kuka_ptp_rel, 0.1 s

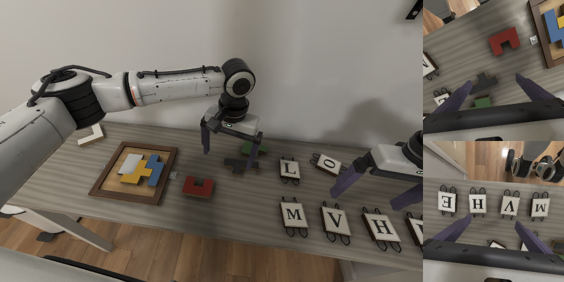R joints 101 63 -108 110 -88 81 -134, 427 -308 833, 0 0 -100, 0 100 0, 128. L joints 82 17 -86 83 82 -91 55, 487 47 817, -1 1 -100, 19 98 1, 128. Torso joints 292. Base. Camera 147 18 1260, 66 15 -74, 23 -97 0

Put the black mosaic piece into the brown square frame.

R: PTP_REL {A1 -0.02, A2 0.00, A3 0.00, A4 -0.06, A5 0.01, A6 -0.02, A7 -0.06}
L: PTP_REL {A1 -0.19, A2 -2.86, A3 0.08, A4 -3.70, A5 -0.37, A6 -0.08, A7 3.03}
